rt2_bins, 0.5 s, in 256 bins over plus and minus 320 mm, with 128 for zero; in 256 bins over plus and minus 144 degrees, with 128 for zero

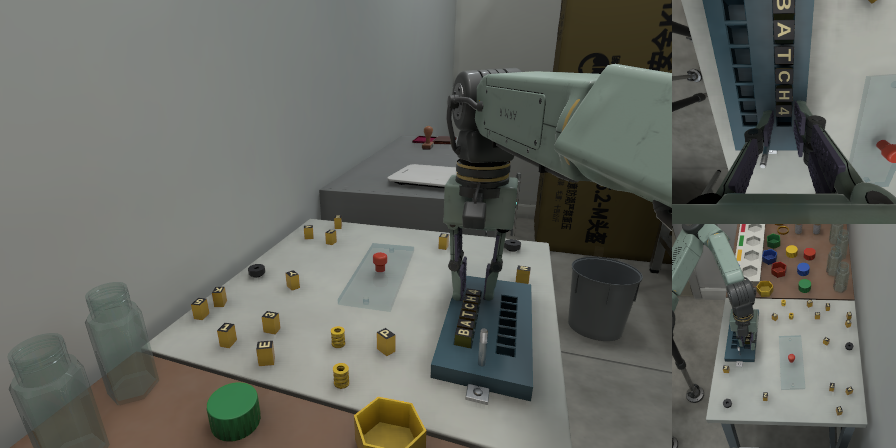R 514 83 38, 0 0 -100, 96 29 -1, 26. Base. Camera 319 585 332, 62 -70 -36, -76 -65 -5

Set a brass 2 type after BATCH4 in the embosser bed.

0 130 124 148 128 128 123 187 128 128 128
